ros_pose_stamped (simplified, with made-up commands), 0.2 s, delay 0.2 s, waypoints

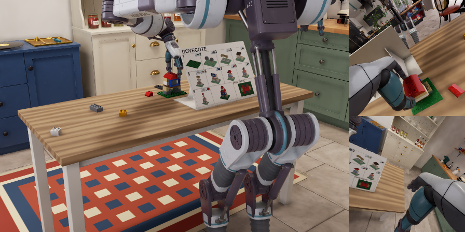R 403 -489 352, 0 0 -100, 100 0 0, 119, tips 21 -14 152, 30 130 154, 6 130 155. L 685 106 109, 0 0 -100, 93 37 0, 39, tips 22 -17 153, 22 -96 154, 9 -56 78. Base. Camera -1159 608 594, 90 -25 -35, -26 -97 0
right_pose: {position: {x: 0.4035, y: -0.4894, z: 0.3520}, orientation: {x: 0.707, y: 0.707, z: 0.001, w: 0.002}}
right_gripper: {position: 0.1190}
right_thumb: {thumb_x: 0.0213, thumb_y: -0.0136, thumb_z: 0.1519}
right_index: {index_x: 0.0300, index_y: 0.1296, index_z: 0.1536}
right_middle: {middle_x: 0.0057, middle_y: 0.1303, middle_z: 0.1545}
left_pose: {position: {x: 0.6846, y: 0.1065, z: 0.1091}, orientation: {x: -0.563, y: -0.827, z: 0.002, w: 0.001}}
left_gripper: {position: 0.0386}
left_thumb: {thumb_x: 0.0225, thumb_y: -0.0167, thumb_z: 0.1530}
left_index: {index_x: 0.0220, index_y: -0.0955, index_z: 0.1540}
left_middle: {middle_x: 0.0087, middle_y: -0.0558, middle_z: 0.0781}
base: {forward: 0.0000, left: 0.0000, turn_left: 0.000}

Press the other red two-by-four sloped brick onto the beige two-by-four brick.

right_pose: {position: {x: 0.4056, y: -0.4891, z: 0.3509}, orientation: {x: 0.707, y: 0.707, z: 0.000, w: 0.000}}
left_pose: {position: {x: 0.6846, y: 0.1065, z: 0.1111}, orientation: {x: -0.563, y: -0.826, z: 0.006, w: 0.004}}
left_gripper: {position: 0.0410}
left_thumb: {thumb_x: 0.0226, thumb_y: -0.0145, thumb_z: 0.1530}
left_index: {index_x: 0.0230, index_y: -0.0971, index_z: 0.1541}
left_middle: {middle_x: 0.0087, middle_y: -0.0559, middle_z: 0.0781}
base: {forward: -0.0004, left: 0.0000, turn_left: 0.000}
